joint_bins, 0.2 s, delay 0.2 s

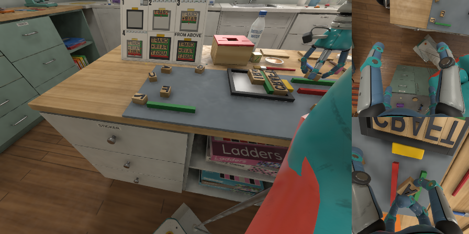R joints -51 75 31 93 -96 75 -113, 138 -697 70, -6 0 -100, 6 -100 0, 68, tips 0 -98 105, 18 0 124, 0 -17 79, -31 0 126. L joints 131 24 -88 34 -55 115 -47, 487 63 541, -1 0 -100, 0 -100 0, 126, tips 0 73 123, 73 0 123, 0 -73 123, -73 0 123. Torso joints 440. Base. Head -42 45. Camera 137 -55 275, 53 -47 -71, -67 -74 0

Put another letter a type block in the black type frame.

150 143 103 148 124 126 132 137 128 128 128 128 128 128 128 128 128 128 128 128 128 128 128 129 128 128 128 255 128 128 128 128 128 128 128 128 128 128 128 128 128 128 128 128 128 128
